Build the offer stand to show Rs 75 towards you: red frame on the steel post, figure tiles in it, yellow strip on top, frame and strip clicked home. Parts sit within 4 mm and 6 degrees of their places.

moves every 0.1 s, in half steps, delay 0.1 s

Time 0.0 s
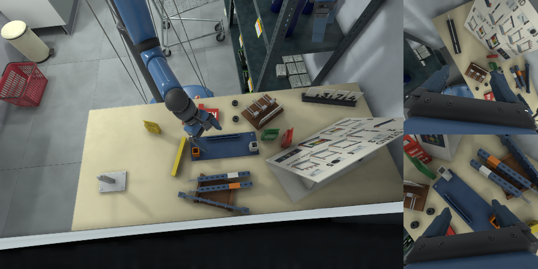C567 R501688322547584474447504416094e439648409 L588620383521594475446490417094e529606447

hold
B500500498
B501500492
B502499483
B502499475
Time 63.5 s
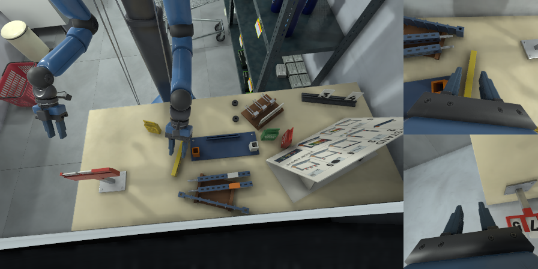C567 R345682327490574434599507492036e369647444 L465700311485577438403500524042e473648427

L500538502
L500528502
L500518500
L500508500
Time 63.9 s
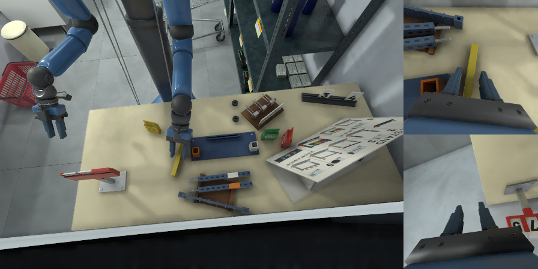C567 R345682327490574434599507492036e369647444 L464707311485577438403500524042e473648426

hold
hold
hold
L500500500500502500460
L500500500500502500460
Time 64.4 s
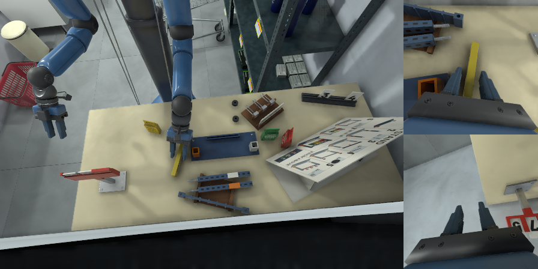C567 R345682327490574434599507492036e369647444 L464708311485577438403500524042e473648426

L500500500500500500460
L500498500500498500462
hold
hold
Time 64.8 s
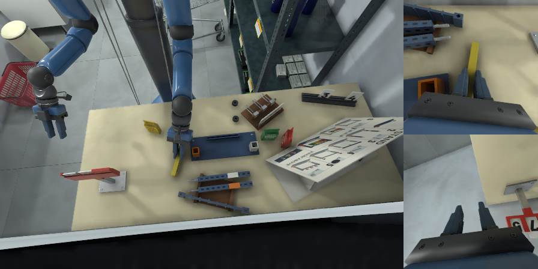C567 R345682327490574434599507492036e369647444 L464708311485577438403500524016e473648426

hold
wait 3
L500488500
L498474502500502500500
L483458508502506500500
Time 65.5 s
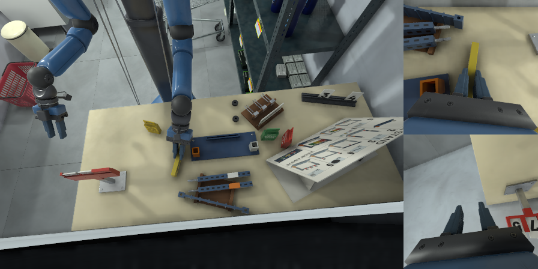C567 R345682327490574434599507492036e369647444 L464706311485577438403500524016e473648426

L466446512504514498500
L444436514507532495500
L426428514509550493500
L416426511509560495500
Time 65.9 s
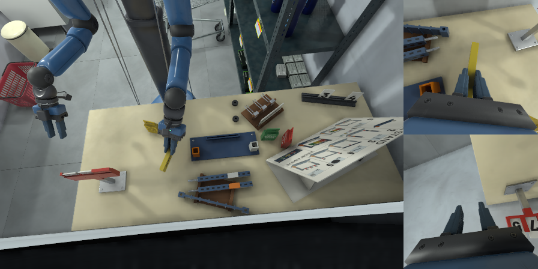C567 R345682327490574434599507492036e369647444 L455694313476579444409502541016e473648427

L413430504508564499500
L412432496508566501500
L411430488506566505500
L411432482501566508500
